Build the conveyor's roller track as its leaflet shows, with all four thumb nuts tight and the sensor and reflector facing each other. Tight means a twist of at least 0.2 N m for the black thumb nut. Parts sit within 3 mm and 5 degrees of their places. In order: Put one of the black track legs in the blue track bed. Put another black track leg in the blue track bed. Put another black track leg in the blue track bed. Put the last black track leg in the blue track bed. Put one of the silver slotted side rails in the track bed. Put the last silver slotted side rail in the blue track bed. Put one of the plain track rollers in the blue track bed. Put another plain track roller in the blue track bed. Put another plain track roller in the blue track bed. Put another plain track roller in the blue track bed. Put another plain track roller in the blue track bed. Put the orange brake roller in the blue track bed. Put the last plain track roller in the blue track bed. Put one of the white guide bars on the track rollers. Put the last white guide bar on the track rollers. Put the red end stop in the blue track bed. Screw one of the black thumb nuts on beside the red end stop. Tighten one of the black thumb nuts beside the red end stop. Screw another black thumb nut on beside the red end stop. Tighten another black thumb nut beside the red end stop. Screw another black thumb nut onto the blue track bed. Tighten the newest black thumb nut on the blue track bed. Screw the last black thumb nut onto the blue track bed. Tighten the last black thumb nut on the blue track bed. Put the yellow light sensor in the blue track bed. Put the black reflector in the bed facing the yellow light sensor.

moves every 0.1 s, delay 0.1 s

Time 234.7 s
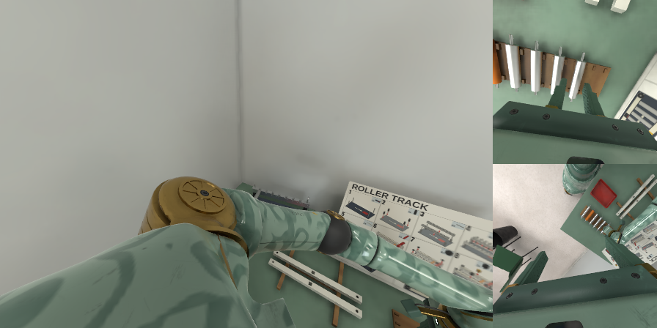C532 R591527217500600500468500595110e575495150 L610652281500600500552500585031e546583311 E572532

L501515501
L500518501
L500516501
L500510500
hold
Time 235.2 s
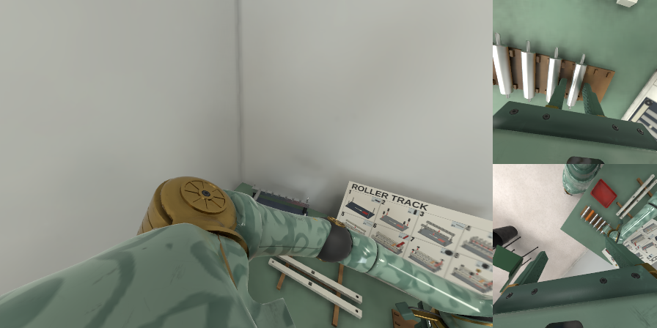C532 R591527217500600500468500595110e575495150 L610659282500600500552500585031e546585308 E572532

hold
L500499501500500500469
hold
hold
hold
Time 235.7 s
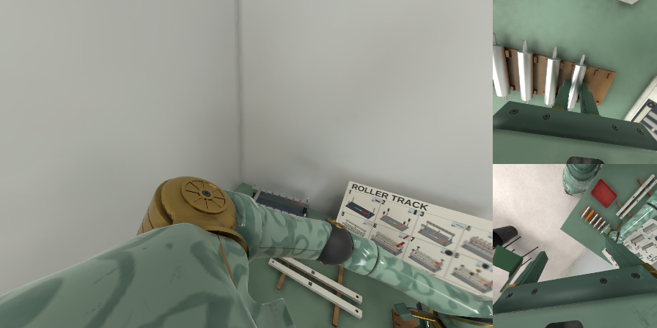C532 R591527217500600500468500595110e575495150 L610660282500600500552500585019e546586307 E572532

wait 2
L499489500
L498478502
L491469512500504500500
L482466524500509500500
L473472536500512501500e481484551
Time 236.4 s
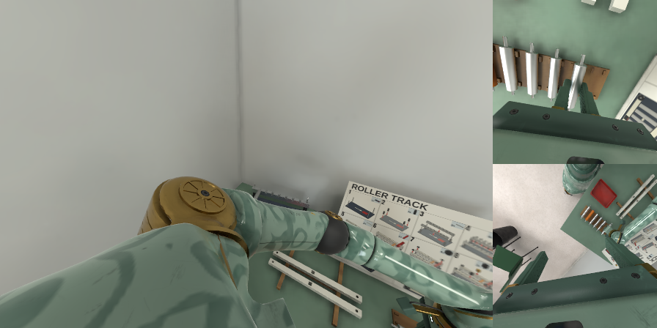C532 R591527217500600500468500595110e575495150 L609652284500600500554500584019e545583314 E572532

L468479543500514501500e475484552
L465483545500515501500
L465484546500516501500
L465484546500516501500
L465484546500516501500
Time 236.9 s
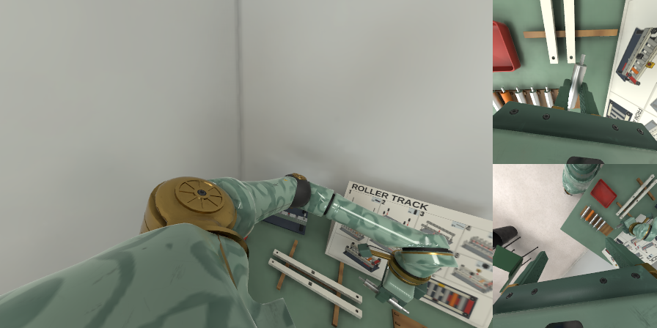C532 R591527217500600500468500595110e575495150 L592640305501600500574499568019e530575340 E572532

L465484546500516501500
L465485547500516501500
L465487547500516501500
L465490547500516500500
L465492548500516500500
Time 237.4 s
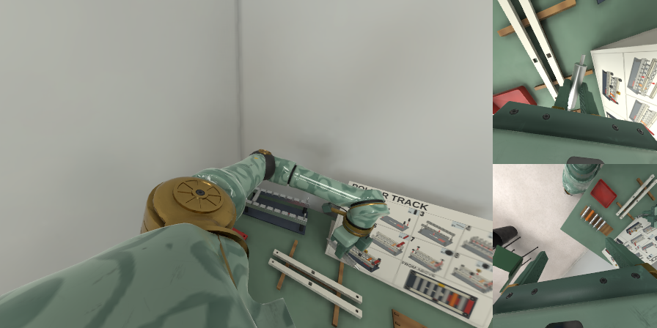C532 R591527217500600500468500595110e575495150 L574632329500600500590500543019e508566357 E572532

L464493548501516500500
L464495547501516501500
L464498547500516501500
L465500548500516500500
L465501548501516500500
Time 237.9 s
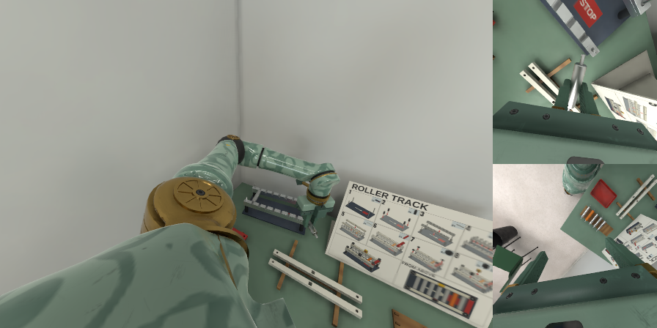C532 R591527217500600500468500595110e575495150 L555629355500600499599500515019e486558364 E572532

L465503547501516500500
L465504547501516500500
L465504547500516500500
L465504547500516500500
L464504547501516500500
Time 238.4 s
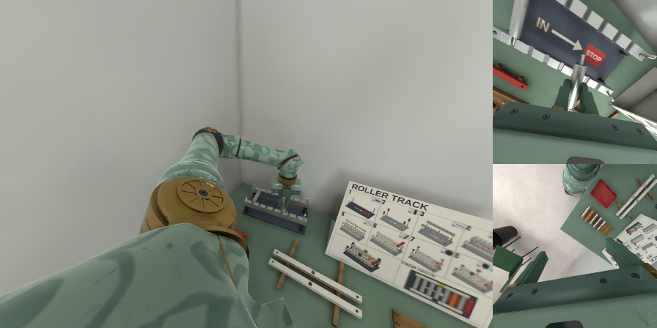C532 R591527217500600500468500595110e575495150 L536631380500600499599500485019e470552363 E572532

L466505545501516500500
L473510535501512500500
L482514524501508500500
L491513512
L497508503500502500500
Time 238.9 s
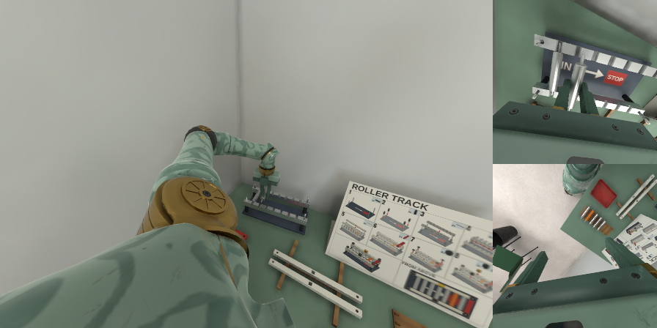C532 R591527217500600500468500595110e575495150 L520636400500600500593500462019e466551363 E572532

hold
L500500499
hold
hold
L500504500
L499509500499500501500
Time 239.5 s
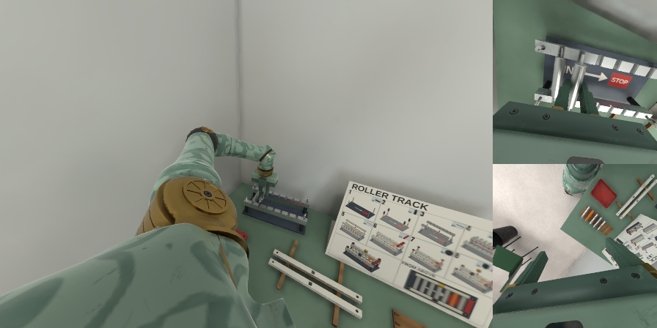C532 R591527217500600500468500595110e575495150 L519638401500600500592500460019e467552363 E572532

L499510500
L500509500
L500509499
L500508499
L500504500
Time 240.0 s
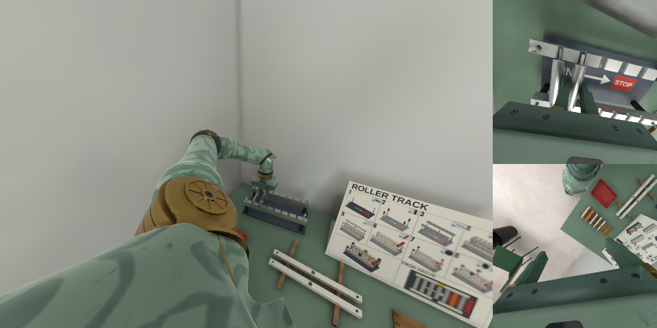C532 R591527217500600500468500595110e575495150 L519643401499600499592500460019e470554363 E572532

hold
hold
hold
L500500500500500500510
L500500500500500500506
hold
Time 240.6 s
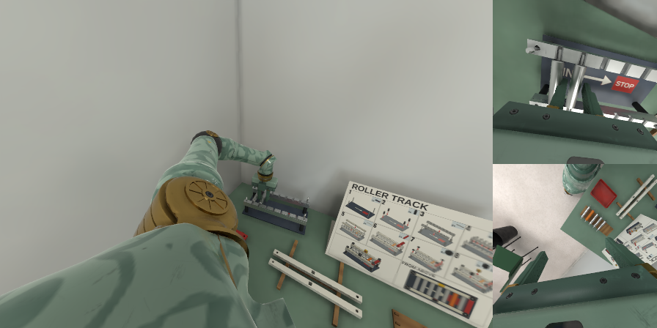C532 R591527217500600500468500595110e575495150 L519644401499600499592500460029e470555363 E572532

hold
hold
hold
hold
hold
